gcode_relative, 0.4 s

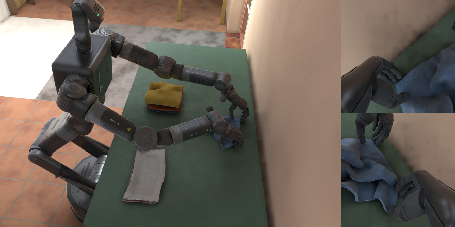R 689 -95 824, -2 3 -100, 90 43 0, 33, tips 15 23 124, 21 71 125, 4 71 125, -12 72 122, -28 73 109. L 734 87 823, -1 -5 -100, -99 13 0, 32, tips 15 -23 124, 21 -70 125, 4 -71 125, -12 -71 122, -27 -74 109. Base. Camera 513 -1055 1878, -8 73 -68, 99 13 2

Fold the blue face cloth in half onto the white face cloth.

T1 G91 G1 X-0.1 Y0.4 Z-3.3
T2 G91 G1 X-0.5 Y-0.2 Z-2.5 A0.0 B0.0 C0.0 S32.9
